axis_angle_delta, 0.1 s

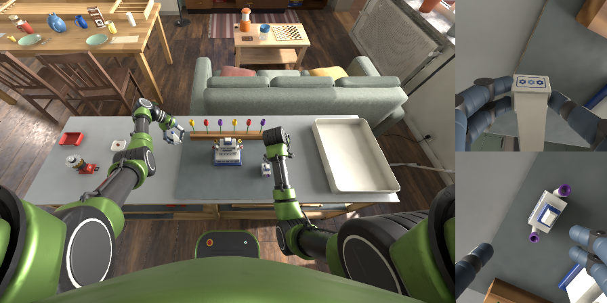R 517 -237 956, 0 0 -100, -59 81 0, 76, tips 0 -47 146, 12 46 146, -12 46 147. L 635 281 929, -23 -18 -96, 33 -94 9, 30, tips 0 23 144, 12 -25 146, -12 -24 146. Base. Head 0 60. Camera 101 1 1734, 49 0 -87, 0 -100 0

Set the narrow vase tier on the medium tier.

right position: -1.1 1.3 -2.4; rotation: 0.00 0.00 -1.00 18.5; gripper: 7.6; thumb: 0.0 0.0 0.0; index: 0.0 0.0 0.0; middle: 0.0 0.0 0.0
left position: 0.0 0.0 0.0; gripper: 1.5; thumb: 0.0 -1.9 -0.7; index: 0.0 1.8 -0.6; middle: 0.0 2.0 -0.7
